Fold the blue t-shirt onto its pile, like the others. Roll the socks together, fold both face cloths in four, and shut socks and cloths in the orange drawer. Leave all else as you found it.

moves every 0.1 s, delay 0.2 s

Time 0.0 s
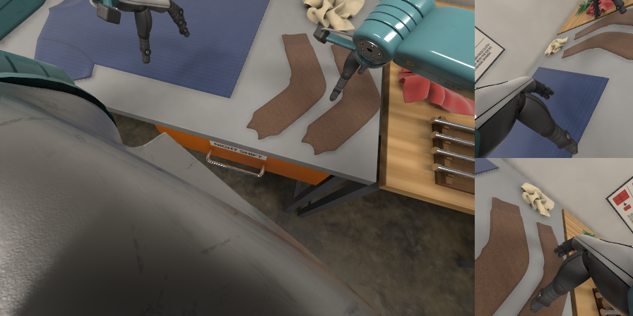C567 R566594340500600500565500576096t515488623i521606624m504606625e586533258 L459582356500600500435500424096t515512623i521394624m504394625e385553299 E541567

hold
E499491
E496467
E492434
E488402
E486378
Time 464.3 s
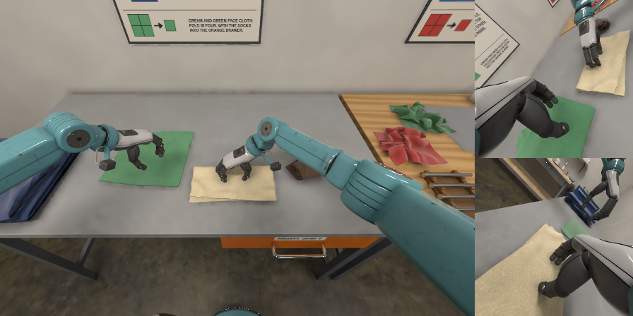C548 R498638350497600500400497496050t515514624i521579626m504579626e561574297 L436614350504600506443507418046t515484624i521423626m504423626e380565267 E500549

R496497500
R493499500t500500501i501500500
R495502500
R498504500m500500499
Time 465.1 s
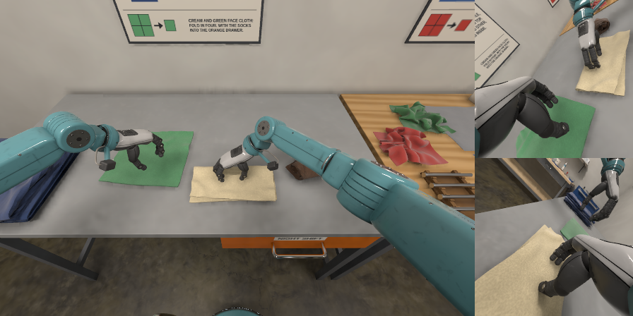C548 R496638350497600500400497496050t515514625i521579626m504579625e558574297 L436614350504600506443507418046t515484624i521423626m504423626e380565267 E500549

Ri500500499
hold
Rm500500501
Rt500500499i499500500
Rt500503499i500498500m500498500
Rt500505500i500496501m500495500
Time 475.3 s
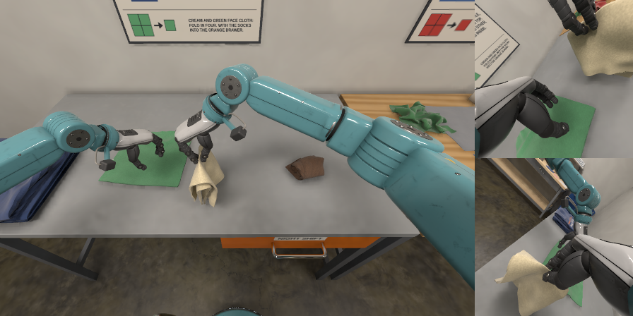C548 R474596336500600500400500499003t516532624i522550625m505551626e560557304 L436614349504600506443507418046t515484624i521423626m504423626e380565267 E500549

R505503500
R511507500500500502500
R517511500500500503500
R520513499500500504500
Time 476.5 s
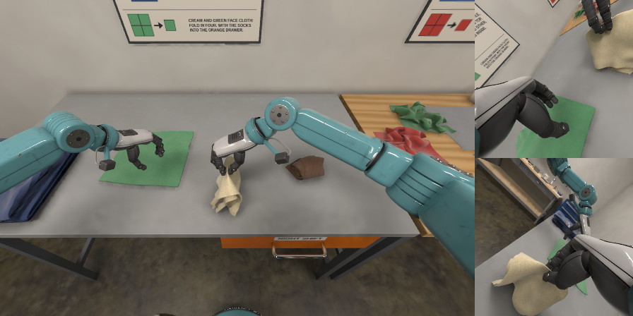C548 R494610335483599500401483500003t516533624i522550626m505551626e582571295 L436614349504600506443507418046t515484624i521423626m504423626e380565267 E500549

R524512499500500508500
R523513499499500508500m500484491
R523514500499500509500
R523515500500500510500
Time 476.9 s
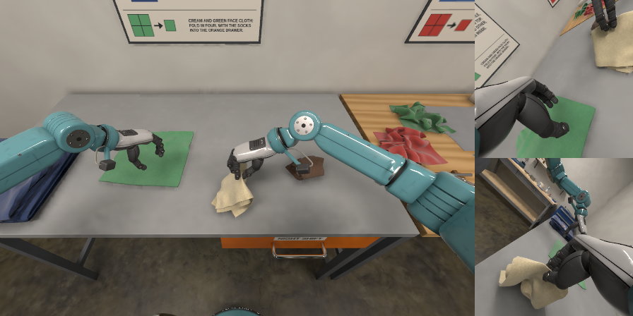C548 R504615335471596500404471500003t516533624i522550626m505551626e591576288 L436614350504600506443507418046t515484624i521423626m504423626e380565267 E500549

R522517500500500511500
R521518500500500511500
R520518500500500511500
R519519499500500511500
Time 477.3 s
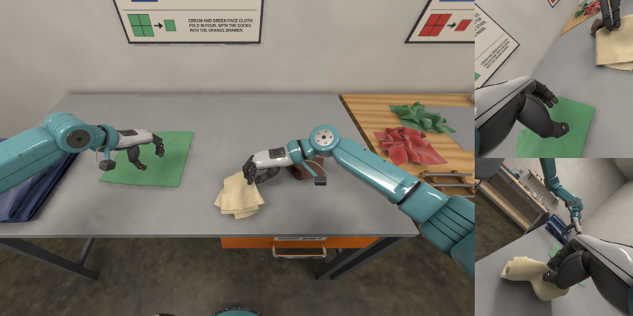C548 R512621335459591500409459500003t516533624i522550626m505551627e594581282 L436614350504600506443507418046t515484624i521423626m504423626e380565267 E500549

R518520499500500511500
R517520499500500510500
R513516499500500508500
R509512499500500506500
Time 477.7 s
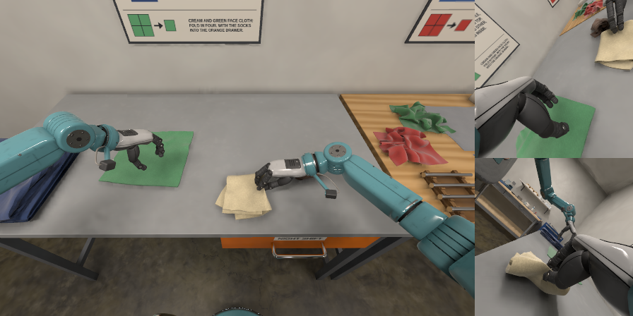C548 R520629335443582500418443500003t516534624i522551626m505551627e594589275 L436614350504600506443507418046t515484624i521423626m504423626e380565267 E500549

R505506500
R501502500500500501500t504539480
hold
hold
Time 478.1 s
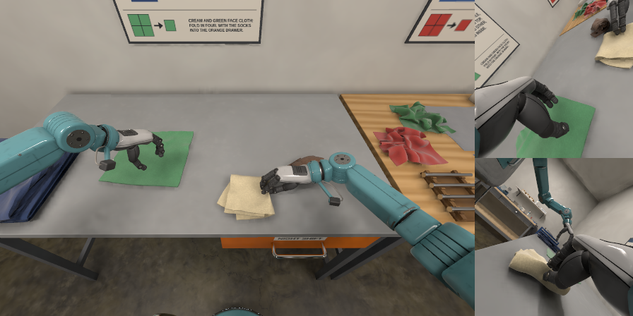C548 R522632335438579500421438500003t516534624i522551626m505551627e592590274 L436614350504600506443507418046t515484624i521423626m504423626e380565267 E500549

hold
Rt504538482i495471484 L505501498500502499500
Rt502528488i497481490m499492493 L510503496501504499500
R500502500t500508497i499501498m499507498 L515504494501506498500
R500504500t499493500i499515500m500515499 L518505492502507497500
R500503500t500490501i499516499m501515499 L519505491502508497500
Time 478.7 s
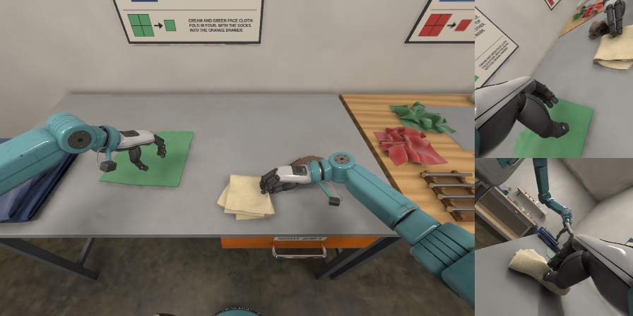C548 R522632335439579500421439500003t516534624i522551626m505552626e592591274 L438615349505600507441508420046t515484624i521423626m504423626e380565267 E500549

Rt500489501i499515499m501512499 L520505491502508497500
Rt500494501i500506500m500505500 L520506492502508497500
R501499500t500499500i500501500m500500501 L520506492502509497500
R503493500i500498500 L520505492502509497500
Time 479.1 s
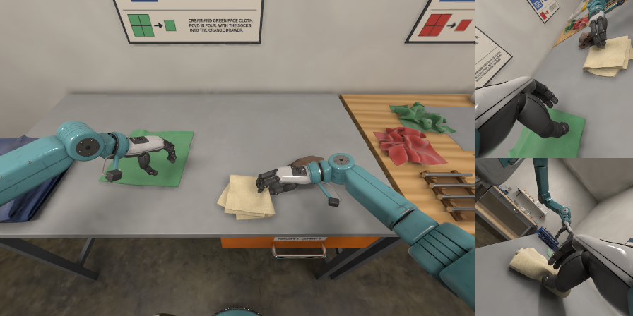C548 R522633335438579500421438500027t515526624i521568625m504569625e592591274 L446617345510599509433513427046t515484624i521423626m504423626e381567267 E500549

R506486500 L520505491502508497500
R507481500e513492500 L520505491502508497500
R507480500500500499500 L520505492502508497500
R503486499500502497500 L520506492502508497500
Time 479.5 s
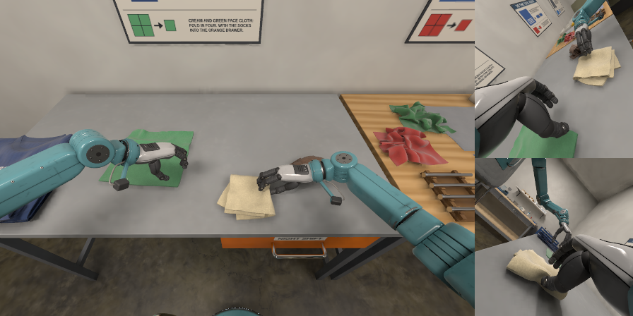C548 R524629335439579500421439500029t515525624i521569625m504569626e595589274 L456619341516598510424519438046t515484624i521423626m504423626e384571268 E500549

R499493496499504493500 L520506492502508497500
R495498492499505491500 L519506492503508497500
R493498488499505490500 L520505492502508497500e506504504
R490498484499505490500 L520505492502508497500
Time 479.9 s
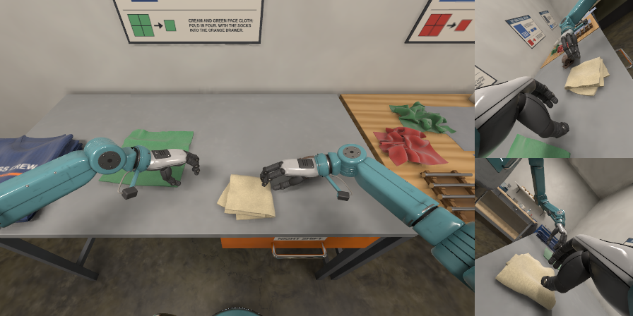C548 R525625334445583502417445503029t515525624i521569625m504569626e601586272 L464622338521597511418524448046t515484624i521423626m504423626e387574269 E500549

R488498481499505490500 L520505492502508497500
R484499477499505490500 L520506491502509497500
R482498475499505490500 L519505492502508497500
R483498479499504493500 L515504494502506498500
